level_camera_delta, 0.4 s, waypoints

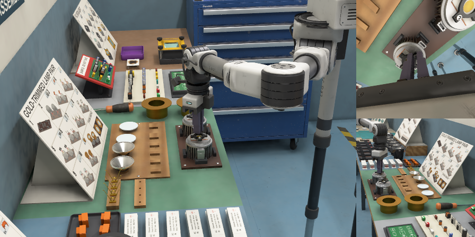R 45 653 1289, 0 100 1, 48 -1 88, 8. Base. Camera 741, -1 43 90, 100 2 0

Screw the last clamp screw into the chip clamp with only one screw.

R500500500500550500515 B500500500
